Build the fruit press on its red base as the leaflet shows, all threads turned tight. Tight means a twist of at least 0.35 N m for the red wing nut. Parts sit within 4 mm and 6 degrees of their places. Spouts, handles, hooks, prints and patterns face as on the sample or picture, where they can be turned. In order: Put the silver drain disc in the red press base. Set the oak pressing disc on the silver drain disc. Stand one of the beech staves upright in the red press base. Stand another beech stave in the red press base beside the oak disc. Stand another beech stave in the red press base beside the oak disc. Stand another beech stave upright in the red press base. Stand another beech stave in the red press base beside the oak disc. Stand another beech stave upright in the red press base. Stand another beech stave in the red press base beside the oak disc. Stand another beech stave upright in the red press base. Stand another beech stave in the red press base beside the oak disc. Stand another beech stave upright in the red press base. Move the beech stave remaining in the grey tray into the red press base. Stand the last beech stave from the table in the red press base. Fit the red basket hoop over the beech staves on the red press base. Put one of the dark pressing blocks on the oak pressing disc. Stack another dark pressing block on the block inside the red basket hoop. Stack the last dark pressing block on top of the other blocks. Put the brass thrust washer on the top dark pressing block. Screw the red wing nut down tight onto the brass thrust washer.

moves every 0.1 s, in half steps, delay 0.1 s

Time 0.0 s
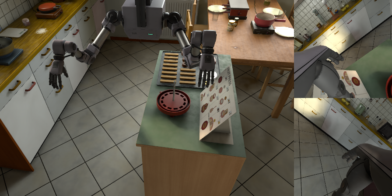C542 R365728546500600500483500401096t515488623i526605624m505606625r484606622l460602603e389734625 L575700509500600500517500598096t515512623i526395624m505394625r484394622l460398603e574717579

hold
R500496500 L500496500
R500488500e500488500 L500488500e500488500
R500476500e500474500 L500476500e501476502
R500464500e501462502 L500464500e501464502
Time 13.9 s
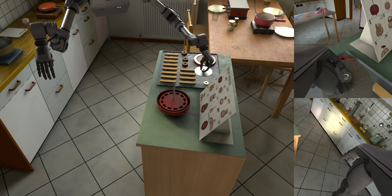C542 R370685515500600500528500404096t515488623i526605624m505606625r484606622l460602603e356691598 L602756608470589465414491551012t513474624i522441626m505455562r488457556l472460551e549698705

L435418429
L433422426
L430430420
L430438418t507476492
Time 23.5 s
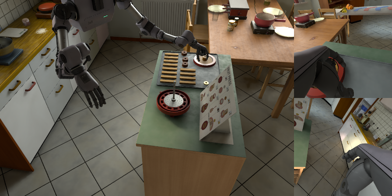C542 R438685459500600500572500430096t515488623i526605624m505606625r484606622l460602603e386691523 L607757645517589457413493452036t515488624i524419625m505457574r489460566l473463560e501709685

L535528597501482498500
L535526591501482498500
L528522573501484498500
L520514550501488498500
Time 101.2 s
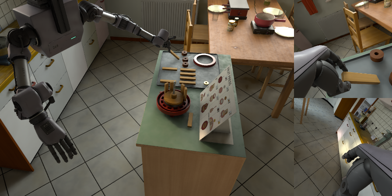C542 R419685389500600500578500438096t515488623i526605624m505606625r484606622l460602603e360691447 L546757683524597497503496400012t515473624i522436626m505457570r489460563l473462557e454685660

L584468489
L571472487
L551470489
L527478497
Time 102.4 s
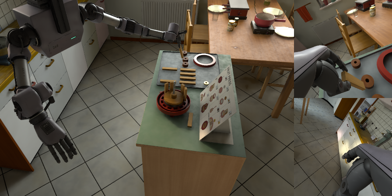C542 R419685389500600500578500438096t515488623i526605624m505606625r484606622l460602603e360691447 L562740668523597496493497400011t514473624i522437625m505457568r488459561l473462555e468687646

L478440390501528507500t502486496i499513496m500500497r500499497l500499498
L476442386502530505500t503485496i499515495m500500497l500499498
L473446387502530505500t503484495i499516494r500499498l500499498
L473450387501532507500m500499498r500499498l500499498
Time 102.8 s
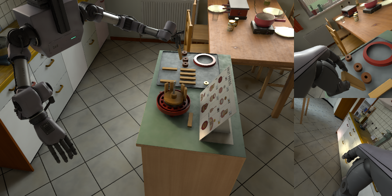C542 R419685389500600500578500438096t515488623i526605624m505606625r484606622l460602603e360691447 L557727646518598494473499404010t514471624i522437626m505457565r488458558l472461553e464685653

L472454384501532507500
L472458384503532506500
L470464383504532505500
L469468382503534504500
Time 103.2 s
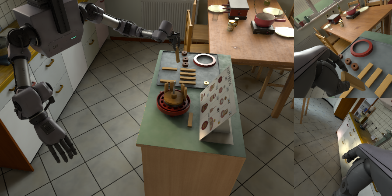C542 R419685389500600500578500438096t515488623i526605624m505606625r484606622l460602603e360691447 L551718621512599493451499413010t513471624i522437626m505456563r488457556l472460551e464691646

L470470381503534504500
L471474382504534505500
L472480380504536505500
L471484379504538502500
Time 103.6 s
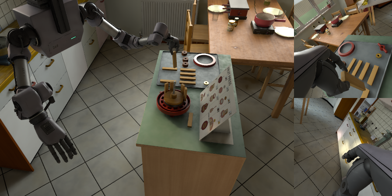C542 R419685389500600500578500438096t515488623i526605624m505606625r484606622l460602603e360691447 L544712596507599493431500428010t513471624i522437626m505456563r488457556l472460551e464704623

L473490378504538502500t505487497i499514496m500499499
L475494379505538503500t504492498i499509497l500500499
L476498377505538503500t504493499i499507498
L477506376504540502500t502493499m500501501l500500501
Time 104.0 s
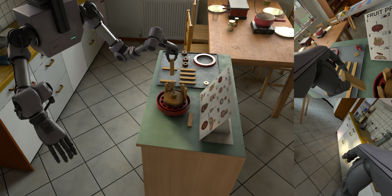C542 R419685389500600500578500438096t515488623i526605624m505606625r484606622l460602603e360691447 L538710570504600495414501450011t515472624i522437626m505455563r488457556l472460551e459711596

L480512379504540500500r500500501
L484520379504542500500
L484530379504542500500
L488544384503542499500t501491498i499508498
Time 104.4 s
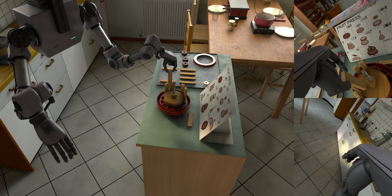C542 R419685389500600500578500438096t515488623i526605624m505606625r484606622l460602603e360691447 L534713544502600498402501478011t515473625i522437626m505456564r488457557l472460552e451711573

L492556393503542499500t501489497i499510497l500500499
L499576410504544497500t501488497i499512496r500500499
L502588435504542497500t502487496i499513495m500499499
L502586467501536498500t503485496i499515495
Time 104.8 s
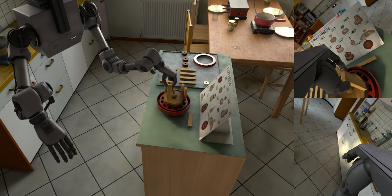C542 R419685389500600500578500438096t515488623i526605624m505606625r484606622l460602603e360691447 L533726523503600501400502509011t514472624i522437626m505456564r488457556l472460551e443709563

L504566493500526500500t503484495i498516494
L506538506
L503516504498504499500t503486497i499513496
Lt503491498i499509497
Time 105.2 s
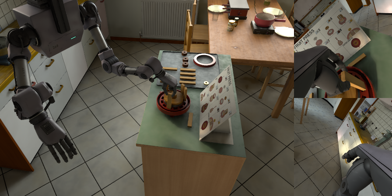C542 R419685389500600500578500438096t515488623i526605624m505606625r484606622l460602603e360691447 L534738521503600502403502525011t514472624i522437625m505455563r488457556l472460551e442712566

L501500503t503493499i499507498
Lm500501501r500500501
Ll500500501
L500500500505498498500t501492498
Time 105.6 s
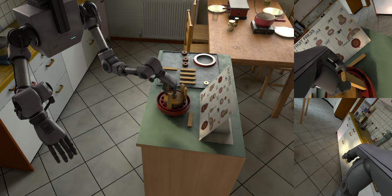C542 R419685389500600500578500438096t515488623i526605624m505606625r484606622l460602603e360691447 L534738521503600501403503525012t515473625i522437626m505455563r488457556l472460551e442712566

L502502501512496495500
L503502499512496495500
hold
L500500500
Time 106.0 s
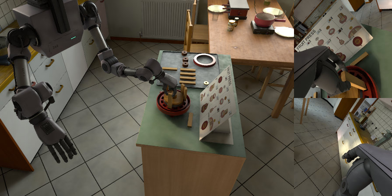C542 R419685389500600500578500438096t515488623i526605624m505606625r484606622l460602603e360691447 L534738521506600508403504523011t515472624i522437626m505456564r488457557l472460552e441711564

hold
hold
L500502500
L500504500502500501500
L499508502
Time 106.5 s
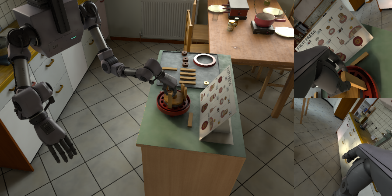C542 R419685389500600500578500438096t515488623i526605624m505606625r484606622l460602603e360691447 L534738521506600508403504523011t515472624i522437626m505456564r488457557l472460552e441711564

L500508500
L500512500
L500510500
L500510500
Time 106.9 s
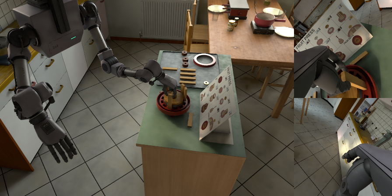C542 R419685389500600500578500438096t515488623i526605624m505606625r484606622l460602603e360691447 L534740521505599508403503523011t515472624i522437626m505456564r488457557l472460552e441711564

L500510500
L500510500
L500510500
L500510500
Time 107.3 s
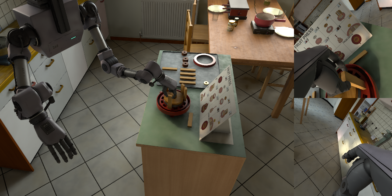C542 R419685389500600500578500438096t515488623i526605624m505606625r484606622l460602603e360691447 L534742521505599508403503523011t515472624i522437626m505456564r488457557l472460552e441712565

L500510500
L500506500
L500502500
hold
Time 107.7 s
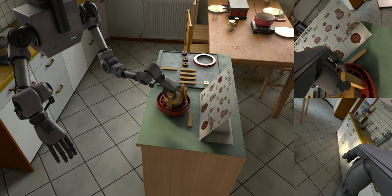C542 R419685389500600500578500438096t515488623i526605624m505606625r484606622l460602603e360691447 L534744521505599509403503523011t515472624i522437626m505456564r488457557l472460552e440712565

hold
L500502500t501496499i500504499
Lt500501500i500501500
L500502500i500499500
L500498500i500499500
L500480500t500501500i500499500
L498456504497496501500i500499500
L494436519496480503500t500505500i500495500
